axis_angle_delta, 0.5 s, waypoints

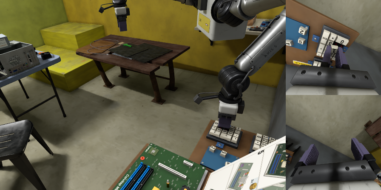R 553 26 1088, 1 1 -100, 17 -99 -1, 94. L 177 616 862, 0 0 -100, -39 -92 -1, 16. Base. Camera 449 1133 1338, 2 -84 -54, -100 3 -8

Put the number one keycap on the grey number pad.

right position: 0.0 0.0 0.0
left position: -1.3 -1.9 -1.0; rotation: -0.02 0.03 -1.00 12.8; gripper: 1.4
base: 0.0 0.0 0.0
